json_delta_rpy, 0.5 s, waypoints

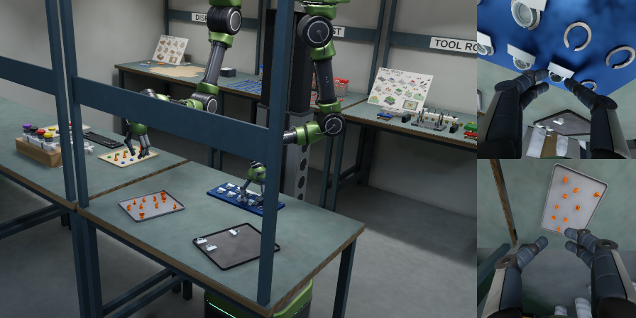R 563 -260 1048, 0 0 -100, -10 100 0, 26, tips 0 -22 145, 12 21 147, -12 21 147. L 281 106 855, 31 -6 -95, -24 96 -14, 24, tips 0 21 145, 12 -21 147, -12 -19 146. Base. Camera 1707 1076 1727, -75 -55 -37, -60 80 4

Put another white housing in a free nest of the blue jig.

{"right": {"position": {"x": -0.1, "y": 0.1, "z": 0.1}, "grip": 0.21, "thumb": {"thumb_x": 0.0, "thumb_y": -0.3, "thumb_z": 0.1}, "index": {"index_x": 0.0, "index_y": 0.3, "index_z": 0.1}, "middle": {"middle_x": 0.0, "middle_y": 0.3, "middle_z": 0.1}}, "left": {"position": {"x": 10.3, "y": 4.4, "z": 32.3}, "rotation": {"roll": 0.3, "pitch": 1.1, "yaw": -3.0}, "grip": 0.20, "thumb": {"thumb_x": 0.0, "thumb_y": 0.3, "thumb_z": 0.0}, "index": {"index_x": 0.0, "index_y": -0.6, "index_z": 0.0}, "middle": {"middle_x": 0.0, "middle_y": -1.2, "middle_z": 0.4}}, "base": {"forward": 0.1, "left": 0.0, "turn_left": 0.0}}
